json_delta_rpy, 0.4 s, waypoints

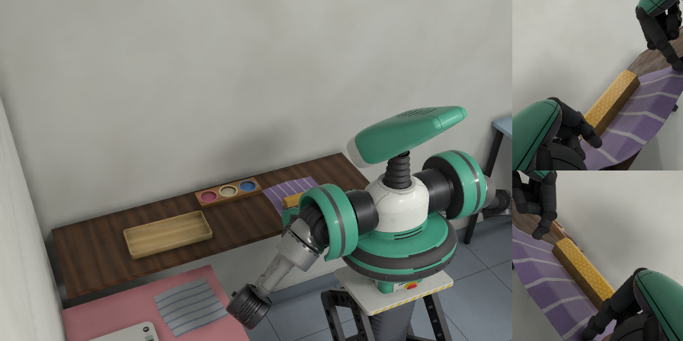R 409 -73 13, 54 19 -82, 68 48 56, 0, tips 14 31 123, 20 42 122, 7 45 63, -10 43 56, -22 42 51. L 404 94 14, 55 -19 -82, -68 47 -56, 11, tips 15 -33 124, 15 -73 125, 6 -44 75, -10 -40 66, -22 -39 60. Base. Camera -933 825 1403, 73 -32 -61, -39 -92 0

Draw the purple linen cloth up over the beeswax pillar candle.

{"right": {"thumb": {"thumb_x": 2.7, "thumb_y": 8.2, "thumb_z": -1.8}, "index": {"index_x": -0.8, "index_y": -7.7, "index_z": -3.2}, "middle": {"middle_x": 0.0, "middle_y": 0.1, "middle_z": 0.0}, "ring": {"ring_x": -0.1, "ring_y": 0.3, "ring_z": -0.2}, "little": {"little_x": 0.4, "little_y": 0.0, "little_z": 0.0}}, "left": {"grip": 0.03, "thumb": {"thumb_x": 0.1, "thumb_y": -5.3, "thumb_z": 0.0}, "index": {"index_x": 0.0, "index_y": 7.8, "index_z": 0.1}, "middle": {"middle_x": 0.0, "middle_y": -0.1, "middle_z": 0.2}, "ring": {"ring_x": -0.9, "ring_y": 0.4, "ring_z": 0.1}, "little": {"little_x": 0.3, "little_y": -0.2, "little_z": 0.1}}, "base": {"forward": 0.0, "left": 0.2, "turn_left": 0.0}}
